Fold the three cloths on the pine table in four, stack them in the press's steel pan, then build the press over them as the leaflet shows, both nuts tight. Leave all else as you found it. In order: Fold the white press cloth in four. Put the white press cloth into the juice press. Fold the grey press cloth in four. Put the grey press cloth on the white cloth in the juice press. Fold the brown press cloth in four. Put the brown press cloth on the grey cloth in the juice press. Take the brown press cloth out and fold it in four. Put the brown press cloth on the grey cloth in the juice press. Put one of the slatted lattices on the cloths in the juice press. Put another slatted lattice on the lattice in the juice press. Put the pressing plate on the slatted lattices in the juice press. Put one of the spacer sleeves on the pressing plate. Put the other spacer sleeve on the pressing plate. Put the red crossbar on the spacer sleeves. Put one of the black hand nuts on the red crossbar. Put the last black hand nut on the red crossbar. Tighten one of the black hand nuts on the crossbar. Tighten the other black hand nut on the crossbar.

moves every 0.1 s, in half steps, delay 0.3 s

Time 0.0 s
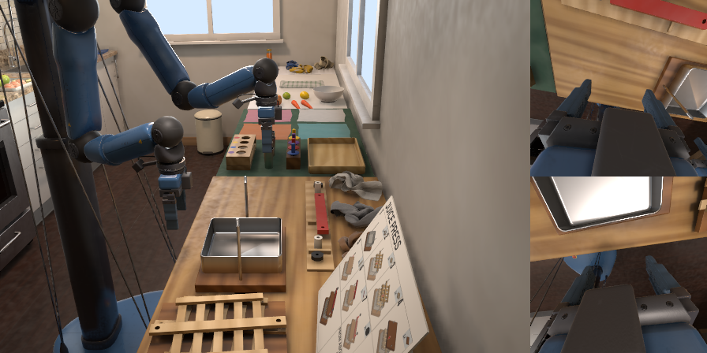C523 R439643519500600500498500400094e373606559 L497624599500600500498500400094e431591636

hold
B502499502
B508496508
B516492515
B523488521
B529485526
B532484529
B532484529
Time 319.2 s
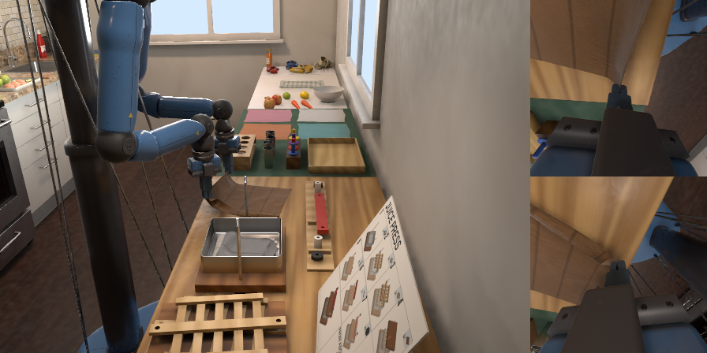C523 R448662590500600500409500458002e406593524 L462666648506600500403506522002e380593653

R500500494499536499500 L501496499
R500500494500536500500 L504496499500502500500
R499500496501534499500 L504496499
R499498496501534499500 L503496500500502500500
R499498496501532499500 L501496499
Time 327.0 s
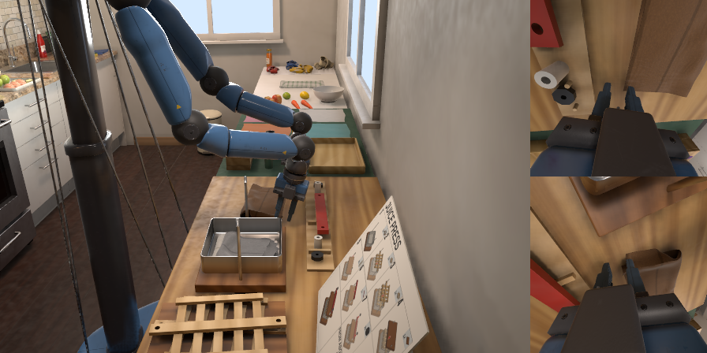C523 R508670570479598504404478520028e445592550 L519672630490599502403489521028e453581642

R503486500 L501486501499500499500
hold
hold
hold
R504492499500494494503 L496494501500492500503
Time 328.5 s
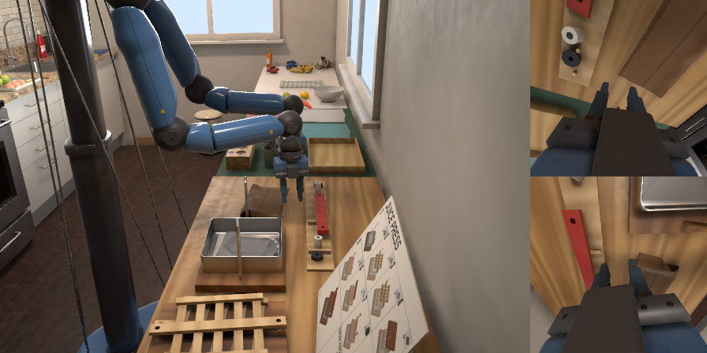C523 R516653564506600499402506482035e434595548 L515659633496600500403496477035e439589646

R515472463496466493500 L482494504501468499500
R513474459496466493500 L483496503501468499500
R514474456494466494500 L482496501500468497500
R511478456494464494500 L482494501500468497500
R508484456494464494500 L482496501500468500500
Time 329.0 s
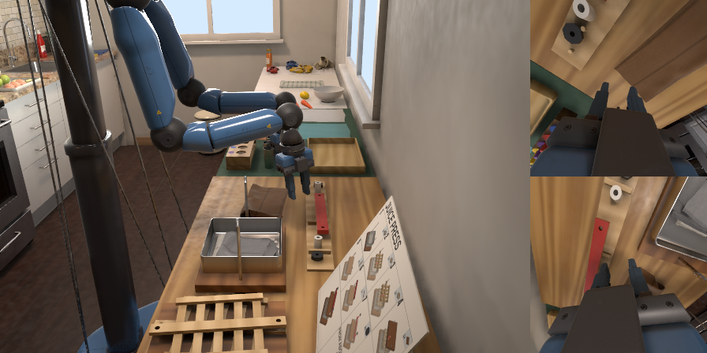C523 R520646555513599499412511453035e434595546 L511657634498600500413498451035e434591646

R505490459494466494500 L484498501500470500500
R504494460493466496500 L484502501500470500500
R499496459492466497500 L484502501499470501500
R499496459493466498500 L486502500496470501500
R498496460493464498500 L486504500496470501500
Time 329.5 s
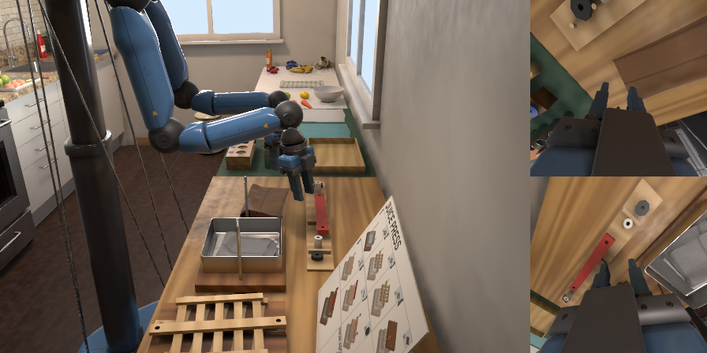C523 R523641542519598500436512424035e433595544 L506657634500600500434500425035e427593647

R499498459492464500500 L486506500499470501500
R499498459492466500500 L486508500499470501500
R499498459493466498500 L486508500499470501500
R499498465493470498500 L489508500497472500500
R498498469494474500500 L490508498497476500500
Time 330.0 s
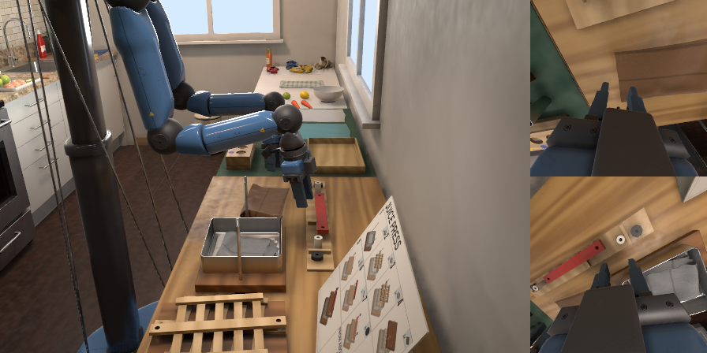C523 R523640532520598499462507408035e432595543 L502658634499600497456497410035e424594648

R498500474494480500500 L492508500499482501500
R499500482497484500500 L494506500499488501500
R500500492497492500500 L497502500499494501500
L500500500500498500500
R499500501500500500500
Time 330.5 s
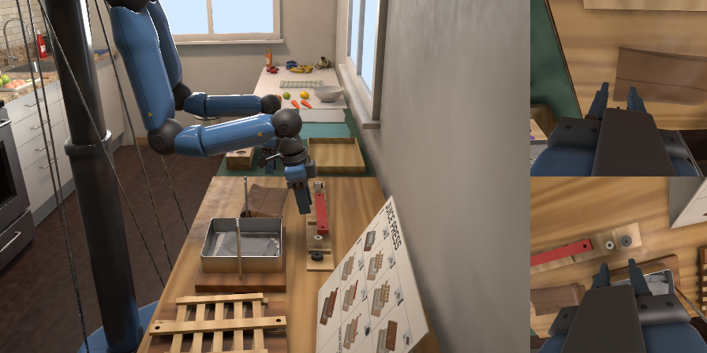C523 R522640522521598500488502401035e433595541 L499660634499600495478495403035e421594649

hold
hold
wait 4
L499512499
L497528497499498501500
L499536496497496500500
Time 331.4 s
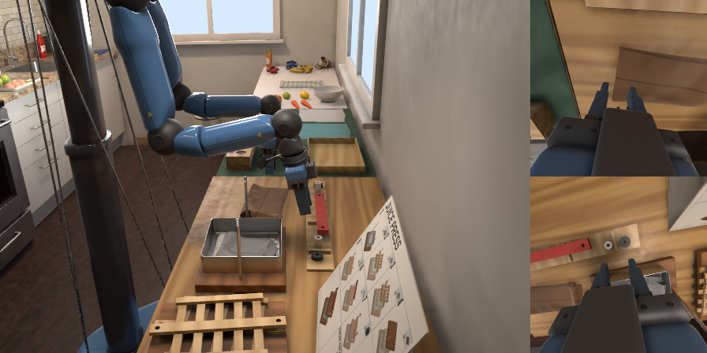C523 R522640522521598499489502401035e433595541 L499660634499600495479495402035e421594649

L499540496
L499540496497498500500
L500534497497498500500
L500528497497498500500
L500522497
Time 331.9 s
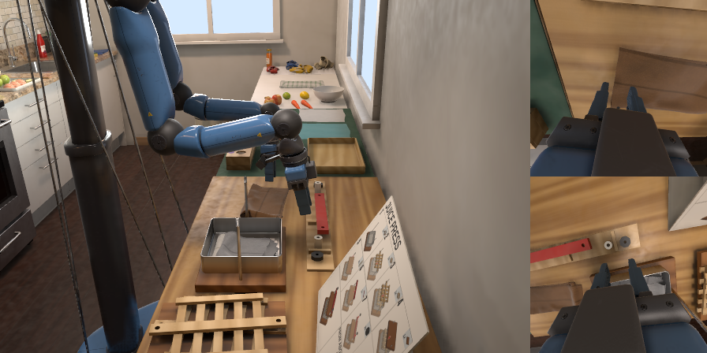C523 R522640522521598499489502401035e433595541 L499668633499600494481494402035e422594648

L500516500
L500512500
L500506500
L500504500500500500496
L500504497
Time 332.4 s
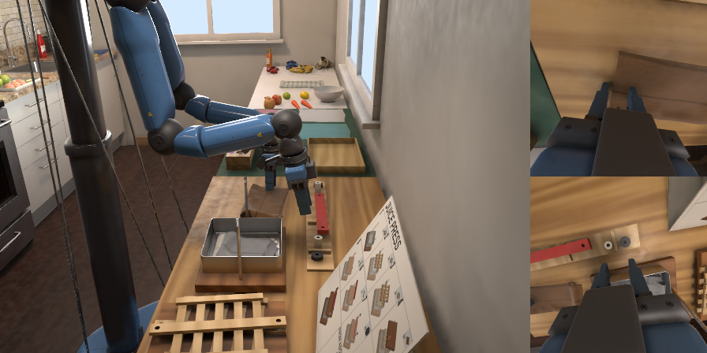C523 R522640522521598499489502401035e433595541 L499676633499600492482492402035e424594648

L500504494500500500491
L499504493
L497504491499500499489
L496504490
L496504490499500501492
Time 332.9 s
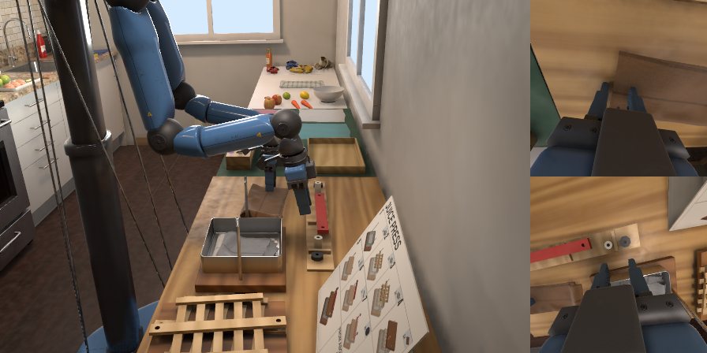C523 R522640522521598499489502401035e433595541 L499676632499600493482493402032e424594648

L497504491
L497504491500500500492
L497504491500500500492
L494508491
hold
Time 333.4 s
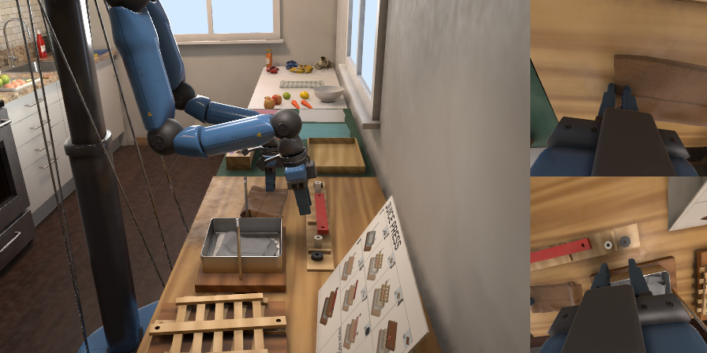C523 R522640522521598499489502401035e433595541 L499676630499600492482492402015e424594648

hold
L496506499
hold
hold
hold
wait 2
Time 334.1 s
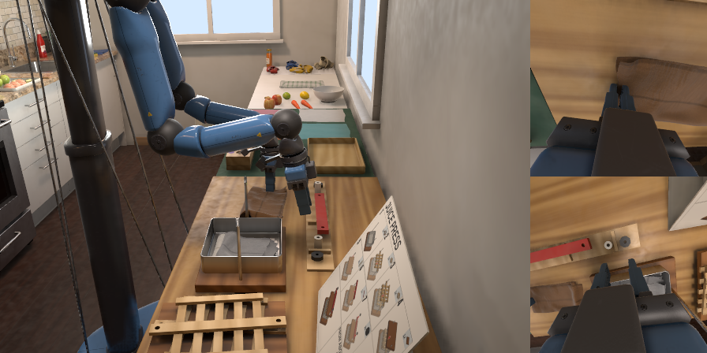C523 R522640522521598499489502401035e433595541 L499676629499600492482492402009e424594647

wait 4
L496504499
L496502499
L497498500
L497496500
L497492500
L499490499
L500490500500500500495
L500488500
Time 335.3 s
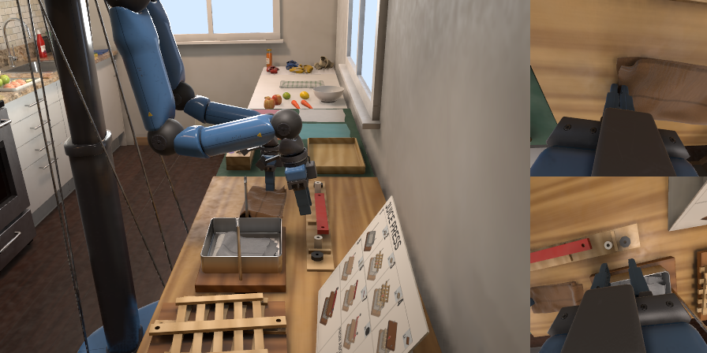C523 R522640522521598499489502401035e433595541 L498675629499600492482492402006e424594647

L500488500
L500492500
L500494500
L500494500
hold
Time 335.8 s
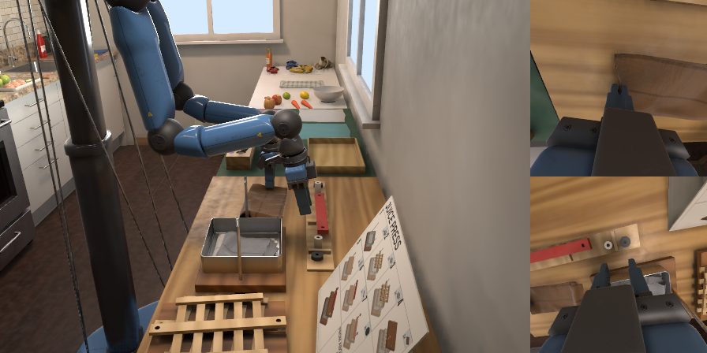C523 R522640522521598499489502401035e433595541 L498672629499600492482492402003e423594648

hold
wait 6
L500490497
L499478496
L497468491
L497464489
